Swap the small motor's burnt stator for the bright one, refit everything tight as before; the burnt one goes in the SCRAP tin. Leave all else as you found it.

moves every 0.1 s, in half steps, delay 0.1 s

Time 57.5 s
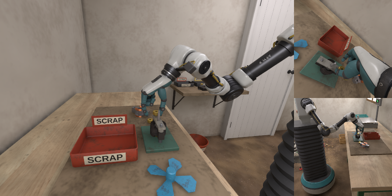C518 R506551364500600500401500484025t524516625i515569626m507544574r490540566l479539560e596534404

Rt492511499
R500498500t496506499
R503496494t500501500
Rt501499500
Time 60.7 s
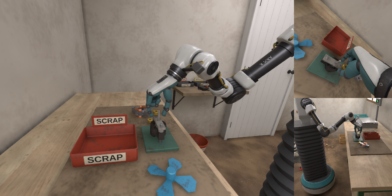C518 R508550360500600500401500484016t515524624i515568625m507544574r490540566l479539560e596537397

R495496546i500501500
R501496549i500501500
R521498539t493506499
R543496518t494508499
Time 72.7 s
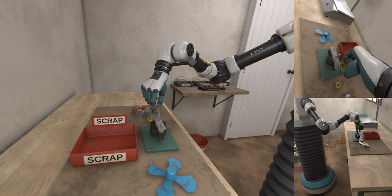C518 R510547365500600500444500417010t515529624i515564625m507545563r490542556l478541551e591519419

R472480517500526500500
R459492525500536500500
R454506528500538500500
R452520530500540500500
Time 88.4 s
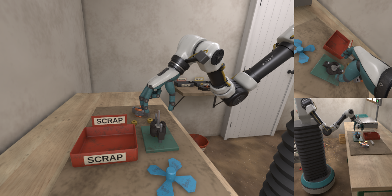C518 R511546355501600500401501484069t515505624i524589625m506589625r490540566l479539559e596539391

R502550500
R502550498
R502546498
R502542498
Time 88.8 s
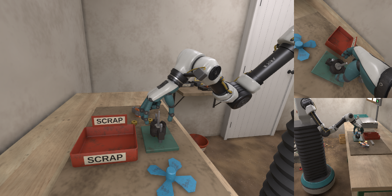C518 R511557355500600500401500484069t515505624i524589625m506589625r490540566l479539559e601542391

R502526500
hold
R502496498
hold
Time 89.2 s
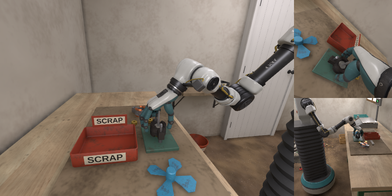C518 R511562355500600500401500484069t515505624i524589625m506589625r490540566l479539559e603543391

hold
hold
hold
R502494500
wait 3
R502498498t500513500i500488500m500488500
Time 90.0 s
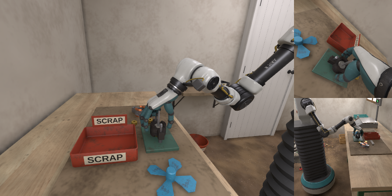C518 R511561355500600500401500484069t515505624i524589625m506589625r490540566l479539559e602543391

R502500498
Rt500511500i500489500m500489500
Rt500503500i500502500m500502499
Rt501513499i499498500m500498499r500501498l500501498
Rt502523497i499492499m500493498r500500497l500500497
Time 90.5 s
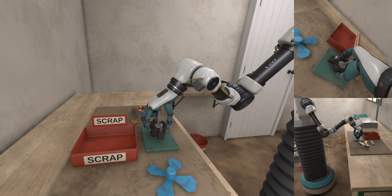C518 R511562355500600500401500484052t515513624i524581626m506581625r490540565l479539559e603543391

Rt502523496i499490499m499490498r500500497l501500497
Rt502526495i499485498m499486497r500500497l501501497
Rr500500497l501501498
R500494498t503526495m500486497r500500497l500500498
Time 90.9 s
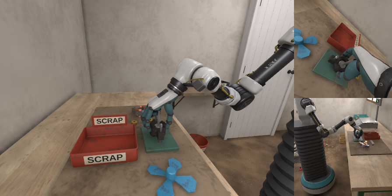C518 R511562355500600500401500484050t514514624i524579626m506579625r490540561l479540555e603543391

R502476498t503527494r500500497l500500498
R502454498m500487497l500500498
R500434498
R500426498r499501498l500501499
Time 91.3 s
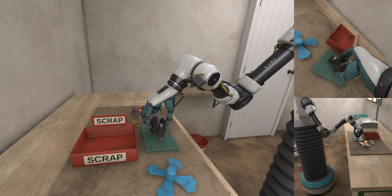C518 R511556355501600500401501484050t515514624i524579626m506579625r491540558l479540553e600542391

R502426498
R502428498
R502432498r500502499l500501499
R498434498
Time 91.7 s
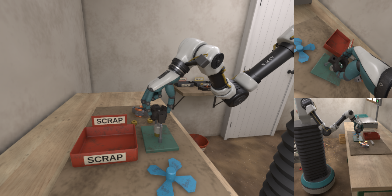C518 R511543355500600500401500484049t515514624i524579626m506579625r490541557l478541552e595538391

R481440492
R460448484
R432464473
R413478465
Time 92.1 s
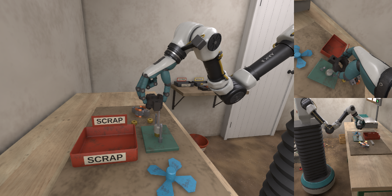C518 R503534353500600500401500484049t515514624i524579626m506579625r490543556l478542551e586532382

R401492463
R399502463
R405512466
R411520467
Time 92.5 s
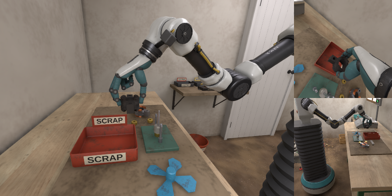C518 R483535345501600500401501484049t515515624i524580626m506579625r490543556l478542551e576521366

R427534474
R445548478
R470556488
R489556494
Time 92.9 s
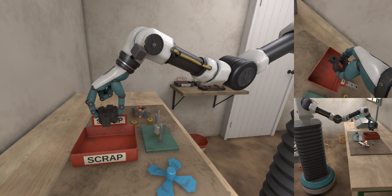C518 R471544340501600500401501484049t515515624i524580626m506579625r490543556l478542551e572511358

R502538500
hold
hold
hold
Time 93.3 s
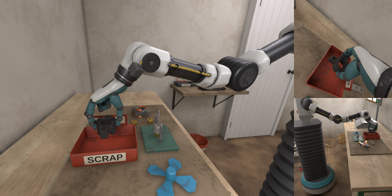C518 R470550340500600500401500484049t515515624i524580626m506579625r490543556l478542551e573513358

hold
Rt501527494
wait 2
R506492501
hold
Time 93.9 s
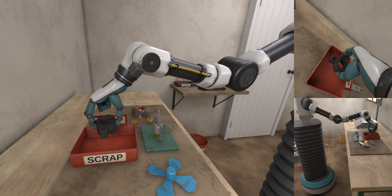C518 R470550340500600500401500484049t515515624i524580626m506579625r490543556l478542551e573513359

hold
hold
R504506501
R506522503498500500500
R506542503
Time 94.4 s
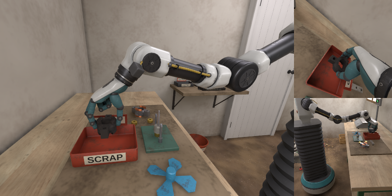C518 R470552341500600500401500484049t515515624i524580626m506579625r490543556l478542551e573514359

R504550501
R504550499
R504544499
R504524499
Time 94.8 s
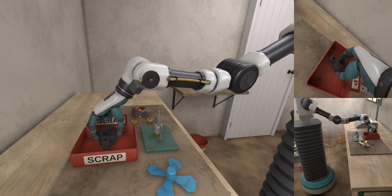C518 R471563341501600499401501484049t515515624i524579626m506579625r490543556l478542551e574515359

R504504499
hold
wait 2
R504498501t501520496i498489498m500490498
Rt500507500i499496500m500497500
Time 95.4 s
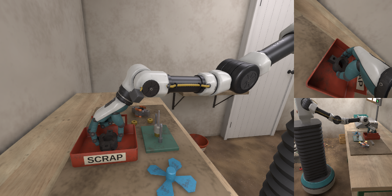C518 R471565341500600499401500484050t515514624i524579626m506579625r490543556l478542551e574515358

Rt500499500i500501500m500501500
R506488501t500497500i501503500m500503500
R504452499t500496500i500505500m500505500
R506416503500498500500t500489500i500511500m500511500r500500503l500498504
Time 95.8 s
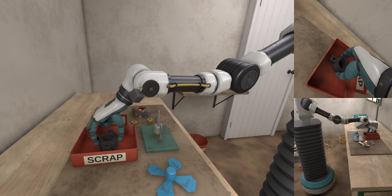C518 R471564341501600499401501484055t515512624i524582626m506582626r490543556l478542551e574515359

R511404518502488502500t500492500i499507500m500508500r500499504l500499503
R521420541503476505500t500496500m500504500r500498507l501498506
R532444567505468505500i500499500
R540462589505464507500m500499500r500501503l501499504
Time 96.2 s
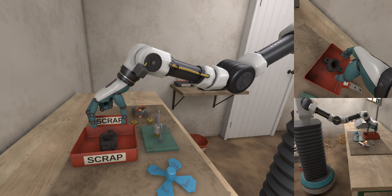C518 R473548346498600501404498474071t515504625i524590626m506590626r490541562l479539556e574518368

R546480602505462505500r500500502
R546490604503462505500r500500502
R546498604503462505500l500500501
R546504604503462507500r500499501
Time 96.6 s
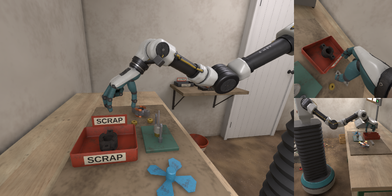C518 R480545367493600503414496450070t515504625i524589626m506589626r490541565l479539559e580522395

R546508604505462507500
R546510604505462507500
R546514602503462505500
R543516598503464505500
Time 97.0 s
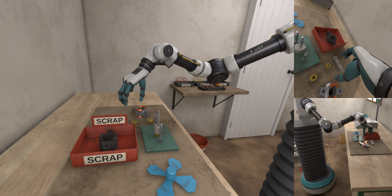C518 R488547388487599504430494428070t515504625i524589626m506589626r490540566l479539560e588512422

R536514582503470505500
R527510562501478504500
R516504532500488502500
R508500512
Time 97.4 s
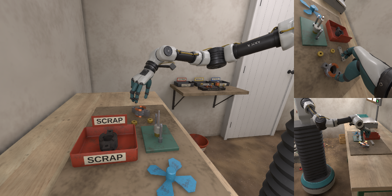C518 R494550403483599503446493416070t515504625i524589626m506589626r490540566l479539560e593500434

hold
hold
hold
hold
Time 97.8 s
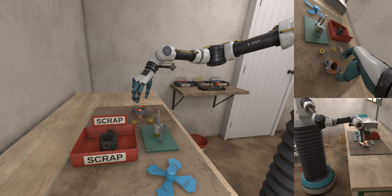C518 R494551404483599503446493416070t515504625i524589626m506589626r490540566l479539560e593500435

R496510499500500492500
R492524500497500483500
R490536498494500477500
R494536497496500477500
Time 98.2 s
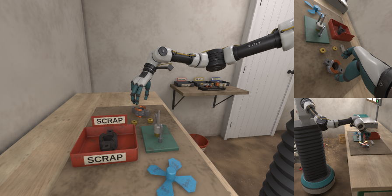C518 R493555404493600501446497416070t515504625i524589626m506589626r490540566l479539560e588507425

R501538494499500484500
R503538496
R504536499
R506530501
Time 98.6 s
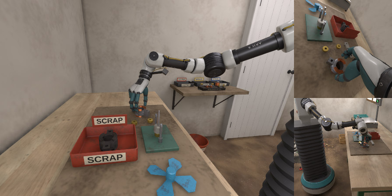C518 R493564404500600500446500416070t515504625i524589626m506589626r490540566l479539560e583511416

R504516499
hold
hold
R504496499
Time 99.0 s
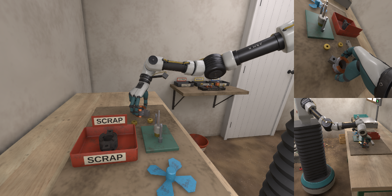C518 R493566403500600500446500416070t515504625i524589626m506589626r490540566l479539560e583512415

hold
Rt500511500i500490500m500488500
R504496499
R502498498t500510500i500490500m500488500
Rt500497500m500498500
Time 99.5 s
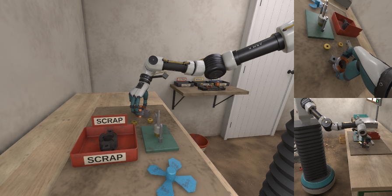C518 R493567404500600500446500416053t515512625i524580626m506579626r490540566l479539560e583512415

Rt500502499i499498499m500497499
Rt501514498i499494499m500494498r500501498l500501498
Rt502525496i499490498m500490497r500500497l501500497
Rt502527496i499488499m500489497r500500497l501500497
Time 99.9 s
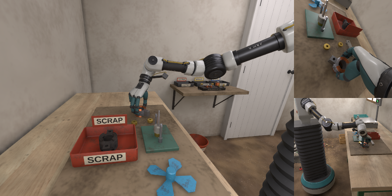C518 R493567404500600500446500416050t515512624i524578625m506578625r490540564l479539558e583512415

Rt502528495i499486498m500486497r500500497l501501497
Rr500500497l501500498
R505490497r500500497l500500498
R505478497r500500497l500500498
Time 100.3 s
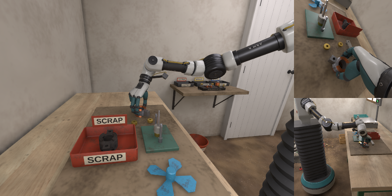C518 R493567404500600500446500416049t515513624i524578626m506577626r490540560l479539555e583512415

R505454495500508500500
R506422489500520502500r500501497l500501498
R515402474500530502500
R523400455500536500500
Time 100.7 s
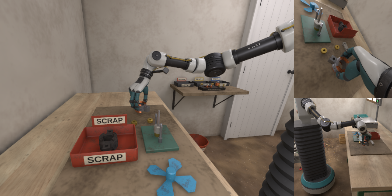C518 R493555401500600500436500423049t515513624i524578626m506577626r490541557l479540552e588509424

R528410438500538500500r499501499l500501499
R528424426498538500500
R530434418498536500500
R533442413498536500500t501528495r500502499
